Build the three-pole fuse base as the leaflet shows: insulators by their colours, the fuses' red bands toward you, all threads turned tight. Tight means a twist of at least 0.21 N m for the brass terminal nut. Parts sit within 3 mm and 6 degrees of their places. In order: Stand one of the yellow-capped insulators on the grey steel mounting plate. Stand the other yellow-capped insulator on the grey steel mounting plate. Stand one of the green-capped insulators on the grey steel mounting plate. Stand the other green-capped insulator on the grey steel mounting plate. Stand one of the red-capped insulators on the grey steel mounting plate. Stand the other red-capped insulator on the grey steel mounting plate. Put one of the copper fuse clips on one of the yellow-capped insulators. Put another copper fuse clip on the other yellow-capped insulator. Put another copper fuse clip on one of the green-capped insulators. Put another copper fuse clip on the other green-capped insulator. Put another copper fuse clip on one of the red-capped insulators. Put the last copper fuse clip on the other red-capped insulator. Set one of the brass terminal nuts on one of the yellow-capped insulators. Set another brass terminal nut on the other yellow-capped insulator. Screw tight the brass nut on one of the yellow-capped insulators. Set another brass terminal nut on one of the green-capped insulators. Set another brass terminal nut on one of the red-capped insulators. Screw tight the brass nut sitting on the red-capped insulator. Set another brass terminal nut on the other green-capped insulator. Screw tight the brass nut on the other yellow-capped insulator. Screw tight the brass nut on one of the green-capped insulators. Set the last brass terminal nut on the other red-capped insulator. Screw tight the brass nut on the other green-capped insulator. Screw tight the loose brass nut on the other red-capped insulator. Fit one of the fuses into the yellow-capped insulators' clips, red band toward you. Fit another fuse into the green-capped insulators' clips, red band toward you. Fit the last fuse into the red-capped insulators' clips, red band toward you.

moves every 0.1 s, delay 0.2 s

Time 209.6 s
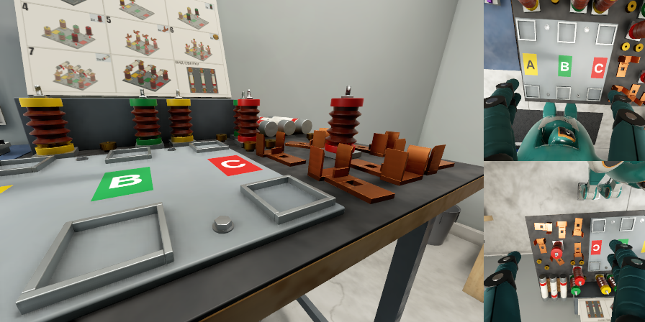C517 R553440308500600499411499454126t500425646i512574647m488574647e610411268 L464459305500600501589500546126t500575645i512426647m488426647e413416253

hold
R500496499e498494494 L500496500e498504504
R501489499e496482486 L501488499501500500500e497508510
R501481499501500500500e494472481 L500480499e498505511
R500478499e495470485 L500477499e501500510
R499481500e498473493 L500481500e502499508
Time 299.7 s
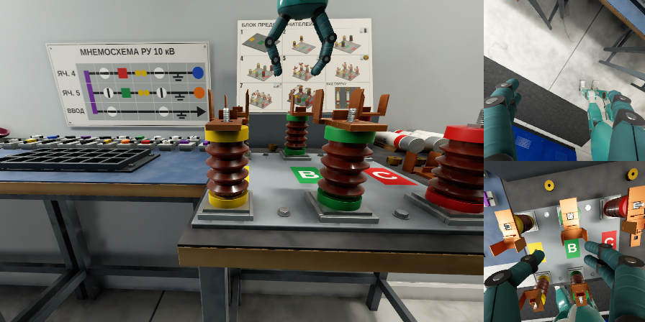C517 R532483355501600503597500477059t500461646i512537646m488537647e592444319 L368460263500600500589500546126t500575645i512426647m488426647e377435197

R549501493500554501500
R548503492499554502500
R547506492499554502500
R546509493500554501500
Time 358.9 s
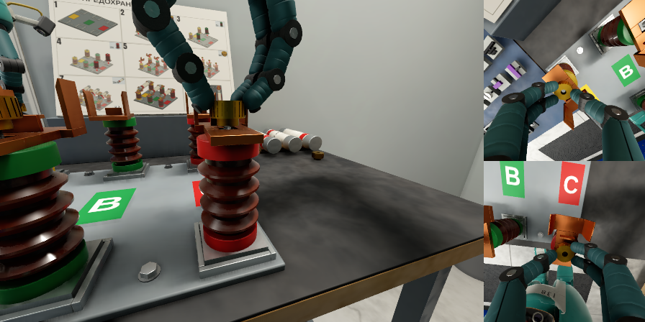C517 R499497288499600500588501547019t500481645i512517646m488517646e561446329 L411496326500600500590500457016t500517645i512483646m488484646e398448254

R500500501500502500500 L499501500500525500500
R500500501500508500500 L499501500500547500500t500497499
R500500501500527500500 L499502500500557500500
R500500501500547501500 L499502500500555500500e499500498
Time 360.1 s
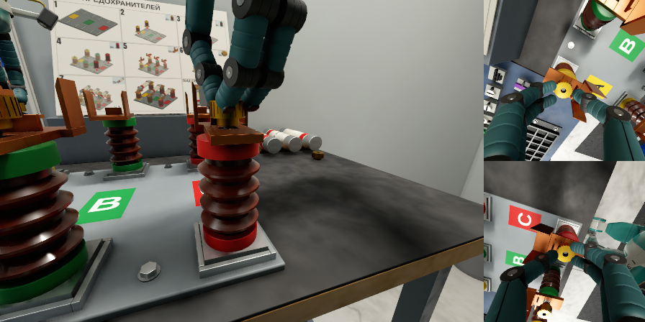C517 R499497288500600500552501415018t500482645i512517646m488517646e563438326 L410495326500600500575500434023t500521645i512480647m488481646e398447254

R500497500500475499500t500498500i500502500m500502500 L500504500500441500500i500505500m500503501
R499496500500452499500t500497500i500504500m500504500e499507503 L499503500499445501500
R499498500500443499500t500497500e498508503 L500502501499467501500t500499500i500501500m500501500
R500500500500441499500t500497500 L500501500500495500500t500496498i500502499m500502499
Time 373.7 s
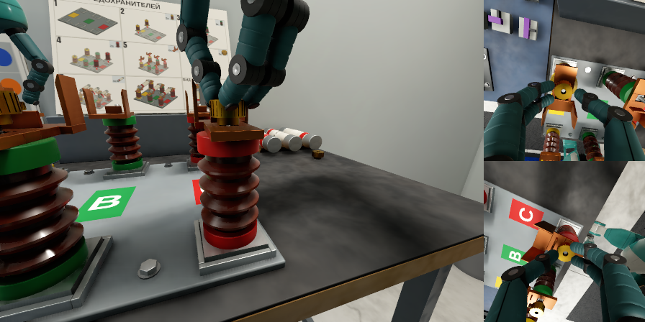C517 R499497288499600501561501421016t500483645i512516646m488517646e563440327 L411495327501600500591499541029t500523646i512478646m488477647e398445254

R500500500500505500500t500499500i500501500m500501500
R500497500500475500500t500498500i500503500m500503500
R500495500500452499500t500497500i500504500m500504500
R499497500500442499500t500496500i500504500m500504500e497507502
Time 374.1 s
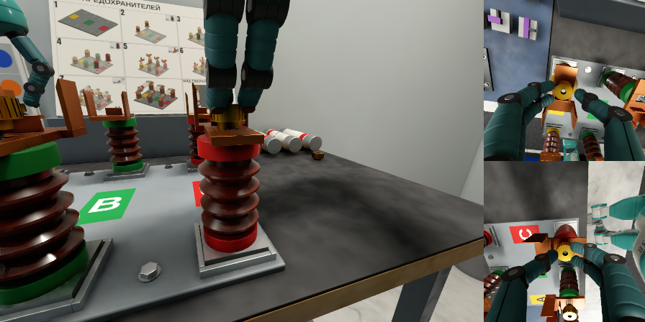C517 R499497288500600501534501406018t500482645i512517646m488517646e563438326 L411496327501600500591499541029t500523646i512478646m488477647e398446253

R499500500500441499500t500496500i500503500m500503500
R499502499500441499500i500502500m500502500
R500504499501441499500t500504500i500497500m500496500
R500504500501441499500
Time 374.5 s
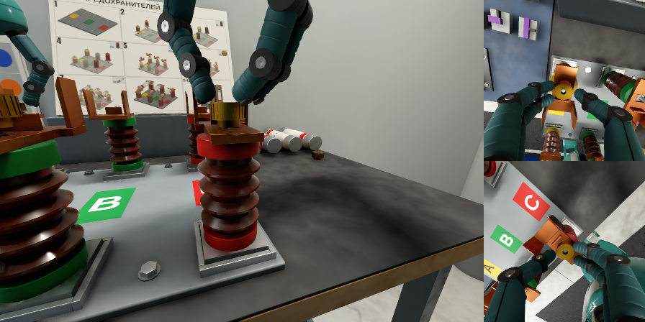C517 R499496288499600500593500463026t500478645i512521646m488521646e563441327 L411496327501600500591499541029t500523646i512478646m488477647e398445254

R500503500500445499500e498511503
R500501500500465499500t500499500i500496500m500496500
R500500500500488500500t500502499i500499500m500499500
R500501500500498500500t500506498i500498499m500496499
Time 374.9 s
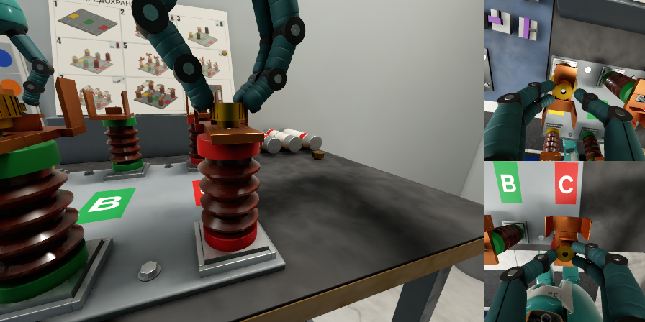C517 R499497288500600500590501543020t500481646i512518646m488518646e561447329 L411496327501600500591499541029t500523646i512478646m488477647e398445253

Rt500511496i500496498m500494497
Rt500508497m500495498
Rt500508497i500496499m500494498
R500500501500501500500t500507498i500497499m500495498
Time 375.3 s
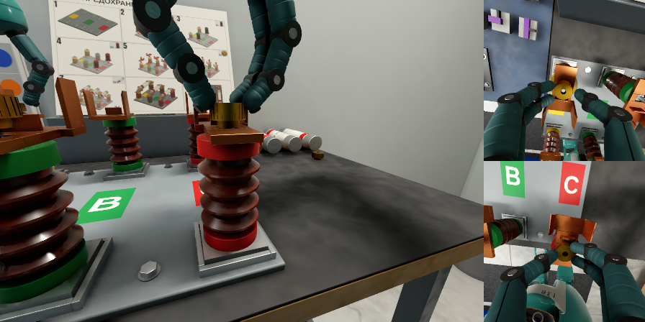C517 R499497288500600500588500547017t500482645i512516645m488517646e561448329 L411496327501600500591499541029t500523646i512478646m488477647e398445254

R500500501500503500500t500505499i500498500m500495499
R500500501500517500500t500503499i500499500m500497499
R501501501500539501500
R501501501500553501500
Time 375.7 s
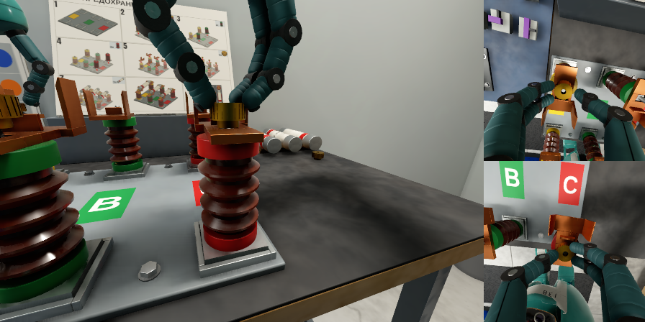C517 R499497288500600500591500542016t500483645i512516645m488517646e561448329 L411496327501600500591499541029t500523646i512478646m488477647e398445254

R500501501500558501500t500504499m500496499e504488497
R500501501500560501500
R501501500500560501500
R501501500499559501500e503487495
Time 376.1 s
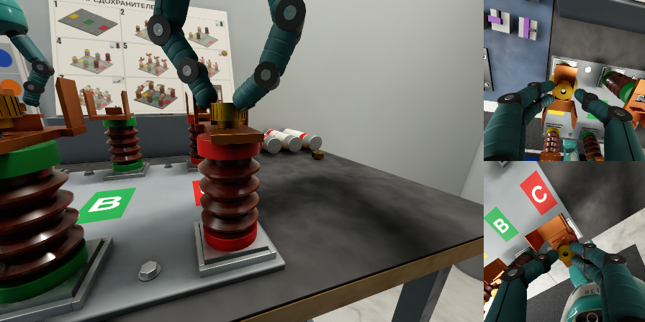C517 R499497288500600501594501466016t500483645i512516645m488517646e562444328 L411496327501600500591499541029t500523646i512478646m488477647e398445254

R501501500499559501500
R500501500500545501500t500502500m500498500
R500501500t500499500m500501500
R500499500500489500500t500498500i500502500m500502500
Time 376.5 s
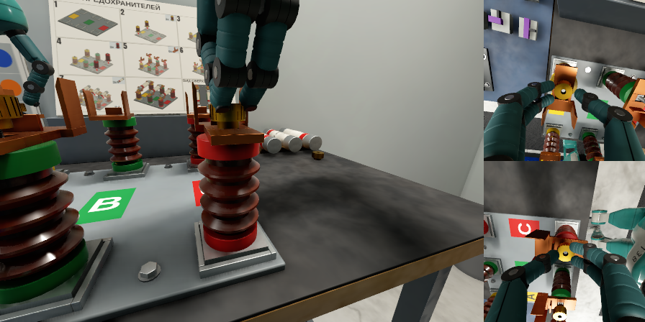C517 R499497288500600501535501406015t500484645i512516645m488517646e563438326 L411496327501600500591499541029t500523646i512478646m488477647e398445254

R499496500500462499500t500497500i500503500m500503500
R499496500500446499500t500496500i500504500m500504500
R500498499500441499500t500496500m500503500e498509503
R500501499500441499500t500496500i500503500
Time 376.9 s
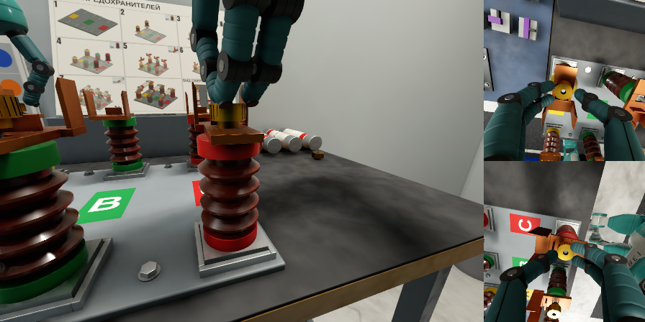C517 R499496288500600501559501419019t500482645i512517645m488519646e563439327 L411496327501600500591499541029t500523646i512478646m488477647e398445253

R499503499500441499500i500503501m500502500
R499504500500441499500t500503500i500497501m500496500
R500504500500441499500t500504501i500497501e497512503
R500503499500455499500
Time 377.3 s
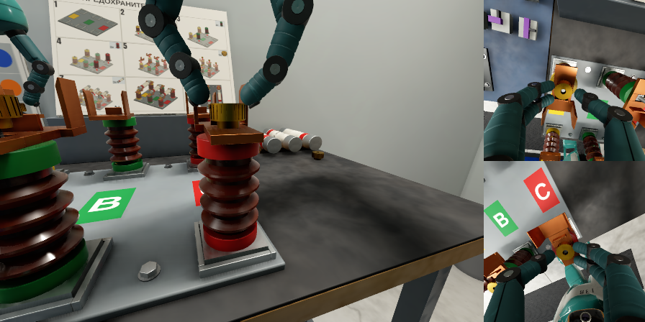C517 R499497288500600500600500496027t500477645i512521646m488522646e562444328 L411496327501600500591499541029t500523646i512478646m488477647e398445254

Rt500504500i500496500m500496500
R500500500500511501500t500502499i500499499m500499500
R500500501500538501500t500505498i500496499m500497499
R500500501500554501500t500506497i500496498m500496498
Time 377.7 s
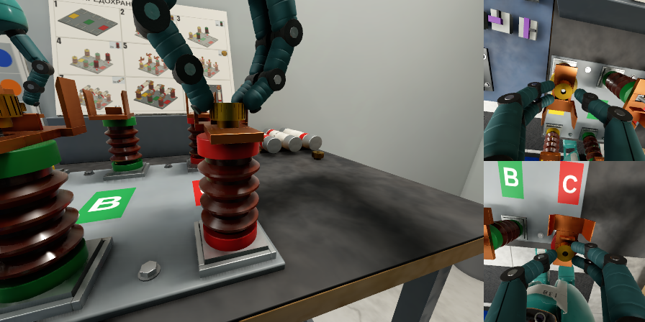C517 R499497288500600500591500542020t500481646i512518647m488518646e560448329 L411496327501600500591499541029t500523646i512478646m488477647e398445254

R500500501500558501500t500505498e503487496
R501500500500559501500t500506498i500495499m500495499
R501500500500559501500t500504499i500496499m500496499
R500501500499560501500i500497500e502489496
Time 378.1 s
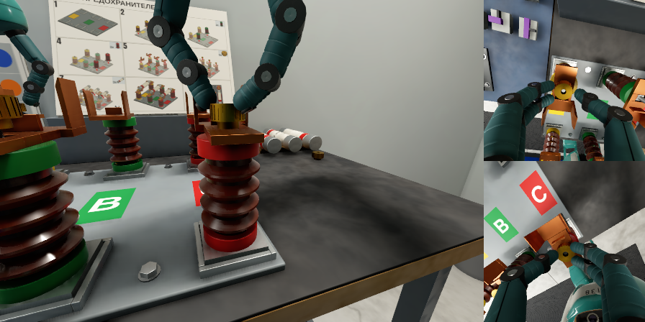C517 R499498288499600500594501466017t500483644i512516646m488517646e562444328 L411496327501600500591499541029t500523646i512478646m488477647e398446253

R500501500499560501500i500498500
R500501500500545501500t500501500i500499500m500499500
Rt500499500i500501500m500501500
R500500501500490500500t500497500i500503500m500502500
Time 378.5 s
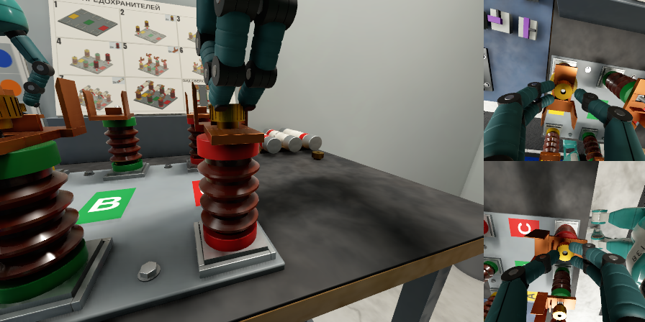C517 R499497288500600501535501406013t500485644i512514646m488516645e563439327 L411496327501600500591499541029t500523646i512478646m488477647e398445254

R499497500500462499500t500495500i500504500m500504500e498503501
R499496500500446499500t500495500i500505500m500504500
R500497500500441499500i500505500
R500501500500440499500t500497501i500504501m500503501
